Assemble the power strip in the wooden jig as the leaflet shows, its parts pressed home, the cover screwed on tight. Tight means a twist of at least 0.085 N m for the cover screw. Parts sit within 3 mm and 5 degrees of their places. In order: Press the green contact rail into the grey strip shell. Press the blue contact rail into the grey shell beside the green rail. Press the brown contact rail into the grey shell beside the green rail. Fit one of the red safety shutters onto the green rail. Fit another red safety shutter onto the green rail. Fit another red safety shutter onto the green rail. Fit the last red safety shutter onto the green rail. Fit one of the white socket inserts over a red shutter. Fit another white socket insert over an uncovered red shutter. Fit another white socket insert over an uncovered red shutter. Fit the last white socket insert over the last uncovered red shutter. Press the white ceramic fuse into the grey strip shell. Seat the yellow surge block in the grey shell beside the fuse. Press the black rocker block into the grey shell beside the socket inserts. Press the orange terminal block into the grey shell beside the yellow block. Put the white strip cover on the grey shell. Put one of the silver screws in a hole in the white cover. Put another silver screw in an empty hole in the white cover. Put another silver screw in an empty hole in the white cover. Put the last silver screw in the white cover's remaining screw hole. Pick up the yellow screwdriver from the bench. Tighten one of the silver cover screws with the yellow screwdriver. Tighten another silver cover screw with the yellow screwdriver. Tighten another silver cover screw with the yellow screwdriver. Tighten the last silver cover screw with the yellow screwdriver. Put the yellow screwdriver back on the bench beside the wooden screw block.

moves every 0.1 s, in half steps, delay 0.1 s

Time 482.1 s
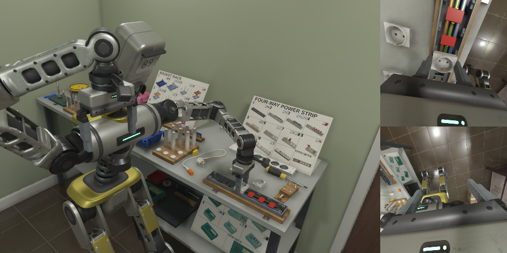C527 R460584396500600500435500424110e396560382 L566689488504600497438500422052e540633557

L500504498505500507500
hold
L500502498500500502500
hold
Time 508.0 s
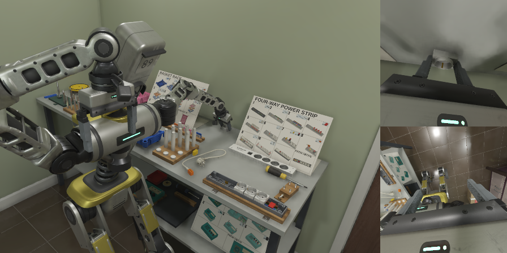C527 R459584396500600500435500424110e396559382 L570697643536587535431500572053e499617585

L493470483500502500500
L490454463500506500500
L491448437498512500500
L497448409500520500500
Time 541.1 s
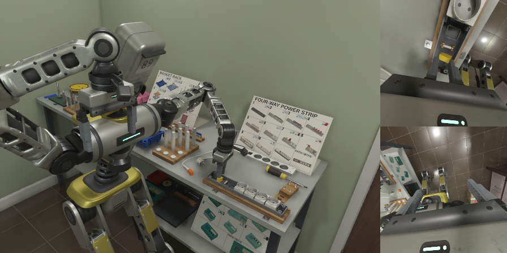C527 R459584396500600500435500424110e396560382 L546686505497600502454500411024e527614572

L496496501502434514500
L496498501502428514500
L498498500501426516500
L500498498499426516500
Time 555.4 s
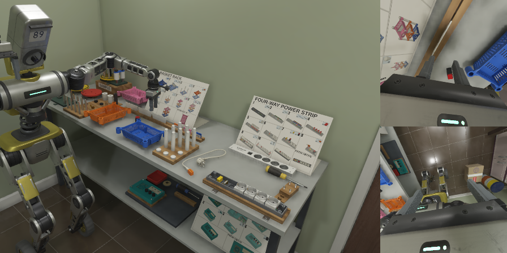C527 R341584487500600500438500422110e278560471 L453675653501600500456501410044e384606674

L450506490500574502500
L448508491500578500500
L448510491500578500500e457496509
L452510492500570502500e461500509
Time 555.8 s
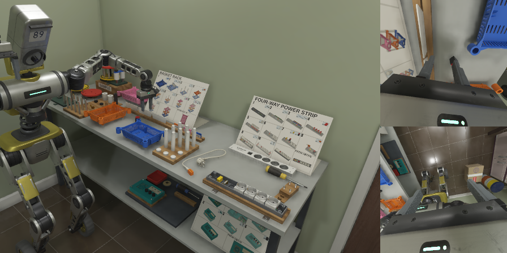C527 R341584487500600500438500422110e278560471 L442676651501600500415501447044e375604676

L456512493500558502500
L464514494500540500500
L473512494500522500500
L484508499500510502500
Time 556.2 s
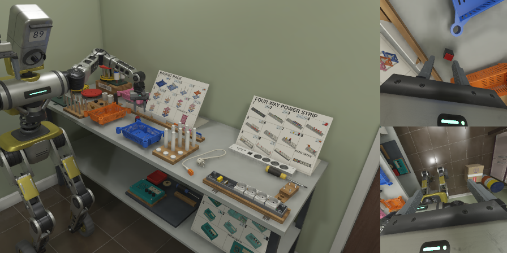C527 R341584487500600500438500422110e278560471 L433679649501600500402501482044e369603677

hold
hold
hold
hold
L498510500498502500500
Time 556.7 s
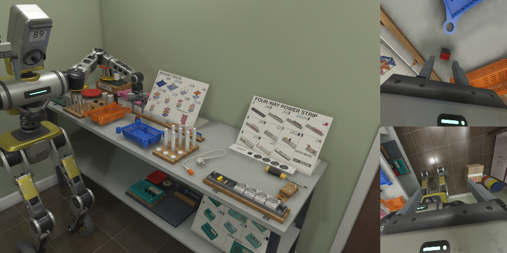C527 R341584487500600500438500422110e278560471 L432680649500600500401500485044e369603677

L496522499498506498500
L496534499500508498500
L496540501500508500500
L496536501
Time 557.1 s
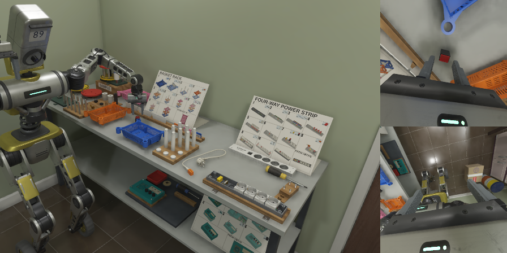C527 R341584487500600500438500422110e278560471 L431685649500600500401500490044e371603677

L498528500500502500500
L500522500
L500518500
L500510500
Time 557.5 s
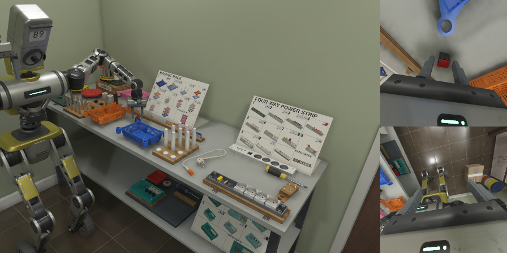C527 R341584487500600500438500422110e278560471 L431691649500600500400500491044e373604677

hold
hold
L500500500500500500460
L500500500500500500460
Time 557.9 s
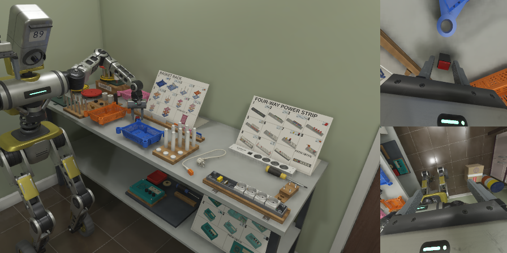C527 R341584487500600500438500422110e278560471 L431692649500600500400500491042e373604677

L500500500500500500472
hold
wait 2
L503484504
L508466509e486502502
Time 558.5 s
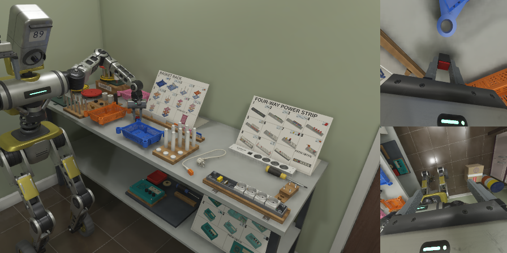C527 R341584487500600500438500422110e278560471 L431691649500600500400500491027e372604677

L519444517500496500500
L532428523500492500500
L545420527500484500500
L559422527500478500500
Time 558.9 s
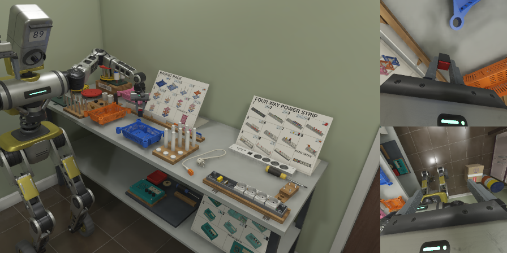C527 R341584487500600500438500422110e278560471 L438676654500600499401500485027e371603677

L571428525500472500500
L578438519500468500500
L574452508500468500500
L564468497502470500500
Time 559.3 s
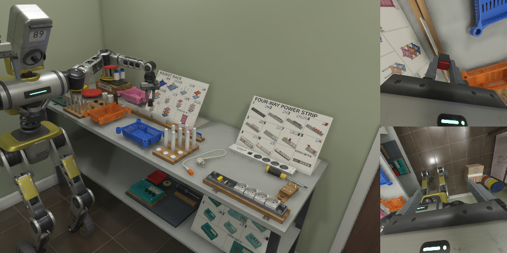C527 R341584487500600500438500422110e278560471 L453663657500600499407499463027e383605674

L545480488502478500500
L525490482500488500500
L512496486500494498500
hold
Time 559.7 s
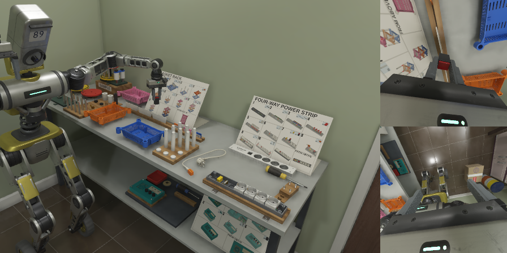C527 R341584487500600500438500422110e278560471 L460660654500600499412500452027e390606672

hold
hold
B503500500
B510500500
B519500500
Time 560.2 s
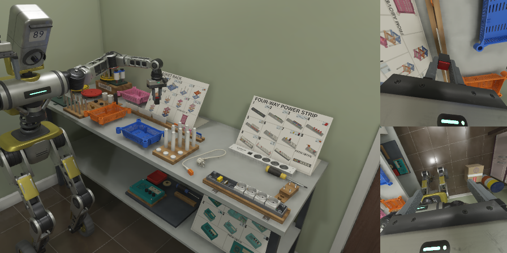C527 R342584487500600500438500422110e279560470 L461660654501600499412500452027e391606671

B529500500
B539500501
B548500501
B554500501
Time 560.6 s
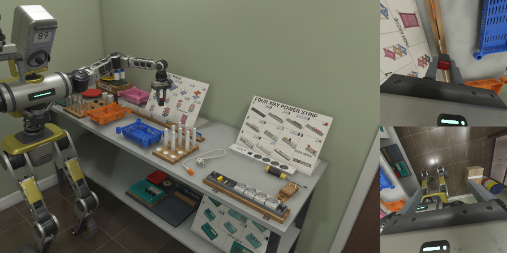C527 R353584478500600500438500421110e292560460 L471660646501600499412500452027e403606661

B559500500
B564500500
B567500501
B567500501
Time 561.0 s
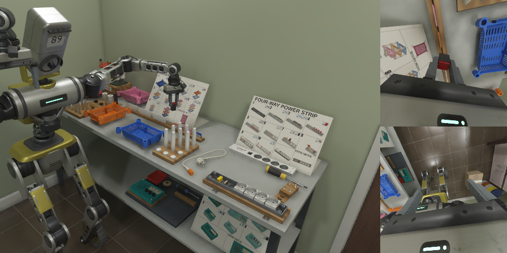C527 R374584462500600500438500421110e314560443 L492660629501600499412500452027e425606644

B566500501
B564500501
B561500501
B556500500
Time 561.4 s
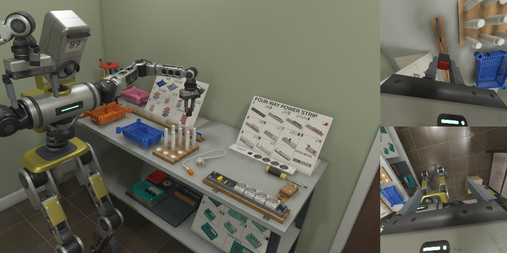C527 R397584444500600500438500421110e336560425 L515660612501600499412500452027e447606627

B549500500
B541500500
B533500501
B524500501
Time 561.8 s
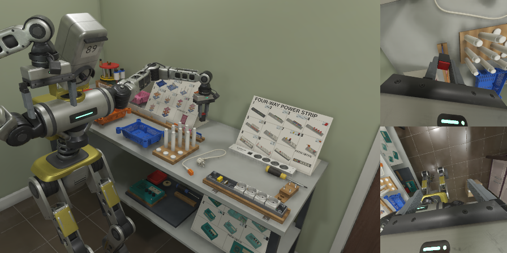C527 R413584431500600501438500421110e351560414 L531660599500600499412500452027e462606615

B513500500
hold
hold
hold
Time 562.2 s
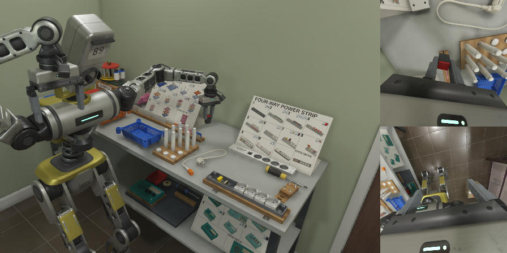C527 R417584428500600500439500421110e354560412 L535660596500600499412500452027e464606613

hold
hold
hold
L505500483
